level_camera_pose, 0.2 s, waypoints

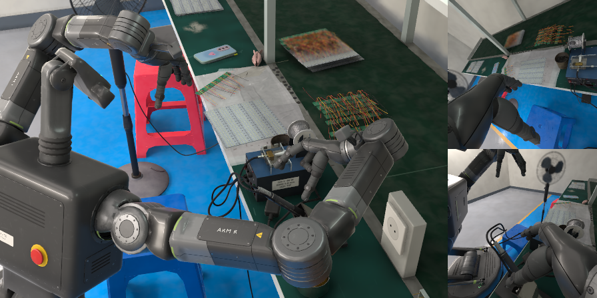R 119 818 989, -60 78 -20, -45 -12 88, 90, tips 15 -5 125, 24 100 126, 6 101 125, -10 40 66, -21 39 59. L -150 708 1195, 0 100 0, -53 0 -85, 96, tips 15 12 123, 21 -106 124, 4 -106 125, -13 -107 122, -28 -104 102. Camera 999, -2 59 80, 100 4 0
R530705497440578480455488588090t500500500i500500500m500500500r500500500l500500500 L463677549500600500447500415096t500500500i500500500m500500500r500500500l500500500

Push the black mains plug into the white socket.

R529704501450584480443485581084t500502500i500497500m500495500r500500501l501500500
